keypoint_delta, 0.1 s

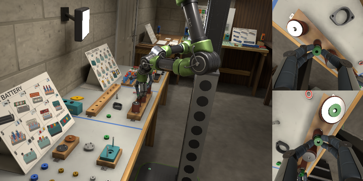R 99 540 1482, 0 100 0, 96 0 29, 16, tips 0 -17 144, 12 17 146, -12 16 146. L 64 541 1329, 0 100 -1, -45 0 89, 16, tips 0 17 144, 12 -17 146, -12 -16 146. Base. Camera 648, 3 36 93, 100 -8 0

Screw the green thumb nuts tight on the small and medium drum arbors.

R500501500514499506486499494t500507498i500494498m500495499 L500500500509500487493500512t500492498i500508498m500507498 B500500500
